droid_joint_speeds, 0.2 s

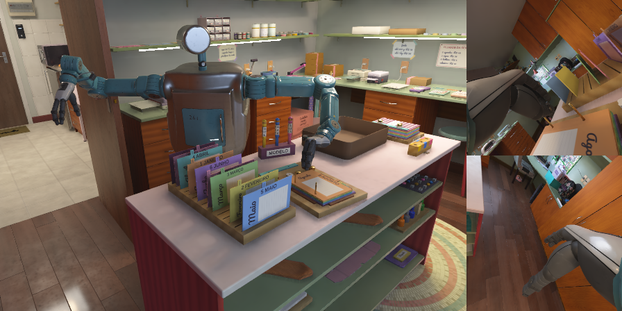R joints -42 83 84 113 87 -84 16, 431 -477 1049, 0 0 -100, 100 0 0, 96, tips 15 -12 123, 21 106 124, 4 106 125. L joints 98 103 -111 106 31 21 47, 497 459 916, 63 -25 -74, -69 26 -68, 11, tips 16 -34 125, 21 -60 126, 4 -59 125. Torso joints 215. Base. Camera 1562 395 1385, -91 -17 -38, -17 99 -3

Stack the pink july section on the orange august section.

[0.01, -0.01, 0.01, 0.01, 0.00, -0.01, 0.00, 0.00, 0.000, 0.000, 0.000, 0.000, 0.000, 0.000, 0.000, 0.000, 0.000, 1.09, -0.03, -0.44, 0.75, 0.69, -1.56, -0.56, 0.89, 0.000, 0.000, 0.000, 0.000, 0.000, 0.000, 0.000, 0.000, 0.000, 0.000, 0.000, 0.000, 0.00]
